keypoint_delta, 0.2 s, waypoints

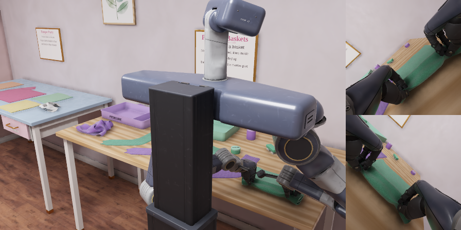R 449 715 1095, 15 95 26, 43 -30 85, 1, tips 16 37 124, 21 51 126, 4 54 125, -13 47 122, -27 49 109. L 321 717 1193, 21 95 22, -70 31 -64, 2, tips 15 -36 125, 18 -53 126, 4 -54 124, -13 -47 121, -28 -49 110. Base. Camera 751, -1 32 95, 100 2 0

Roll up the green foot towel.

R508492507491502492488506484t502523490i498486494m500494497r500500500l500500500 L505491508493501491487506485t503475490i501516493m500503498r500500500l500500500 B500500500
